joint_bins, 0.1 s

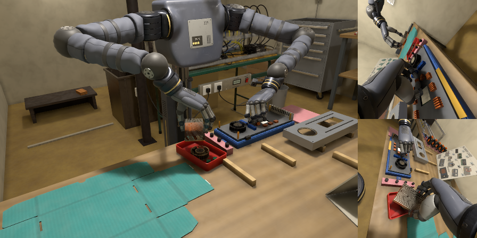R joints 83 76 -94 110 104 -47 -32, 475 -285 107, 0 0 -100, 53 85 0, 52, tips 15 12 125, 21 79 125, 4 79 125, -12 79 122, -28 75 109. L joints 70 39 -99 109 64 -22 -21, 475 -10 31, 35 -22 -91, 5 98 -22, 2, tips 17 -34 106, 18 -59 108, 7 -44 66, -9 -40 59, -21 -40 53. Torso joints 718. Base. Camera 1061 -686 468, -78 46 -43, 53 85 -4

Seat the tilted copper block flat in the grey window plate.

128 128 128 128 128 128 128 98 128 128 128 128 128 128 128 128 128 128 128 128 128 128 128 136 128 121 124 158 135 108 0 128 130 129 128 127 128 128 128 128 128 127 128 128 127 127 128 128 128 128
